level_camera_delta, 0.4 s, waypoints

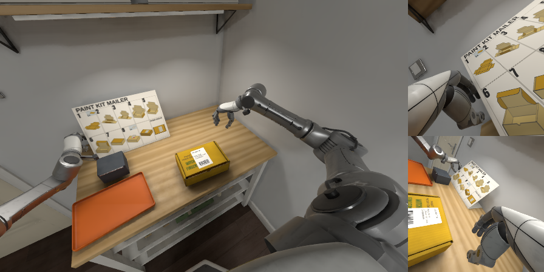R 96 480 611, -8 100 4, -90 -9 43, 40, tips 14 23 134, 25 78 135, 7 79 136, -11 79 132. L -635 555 546, -35 71 62, 35 71 -62, 29, tips 15 -28 134, 25 -73 135, 6 -73 135, -11 -74 131. Base. Camera 1458, 0 68 74, 100 0 0

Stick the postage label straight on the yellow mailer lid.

R500500500500500500501t500499500i500501500m500501500r500501500 L492499492t499500500i500499500m500501500r500500500 B500500500
